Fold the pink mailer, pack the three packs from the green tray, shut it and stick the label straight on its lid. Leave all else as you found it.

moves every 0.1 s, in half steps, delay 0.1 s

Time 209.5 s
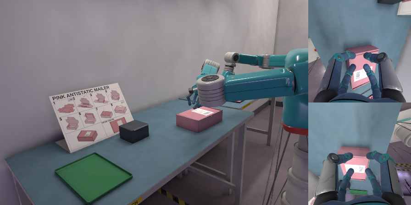C516 R610575568476597490498490401045t500470623i530500623m500529623r471500623e691534597 L552574506470590532405469499030t500521623i521500623m500478624r478500623e551538419

hold
hold
hold
hold
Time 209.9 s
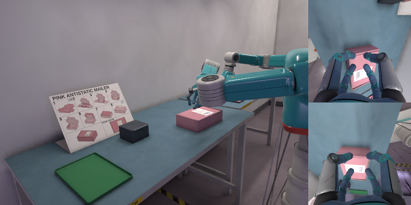C516 R609575568476597490498490401045t500470623i530500623m500529623r471500623e691534597 L552574506470590532405469499030t500521623i521500623m500478624r478500623e551538419

hold
hold
hold
hold
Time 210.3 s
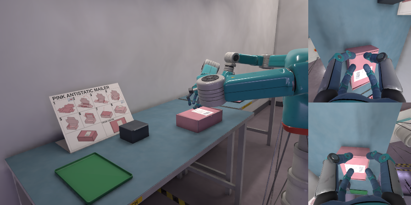C516 R610575568476597490498490401045t500470623i530500623m500529623r471500623e691534597 L552574506470590532405469499030t500521623i521500623m500478624r478500623e551538419

hold
hold
hold
hold
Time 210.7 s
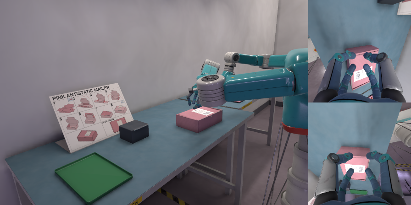C516 R610575568476597490498490401045t500470623i530500623m500529623r471500623e691534597 L552574506470590532405469499030t500521623i521500623m500478624r478500623e551538419

done
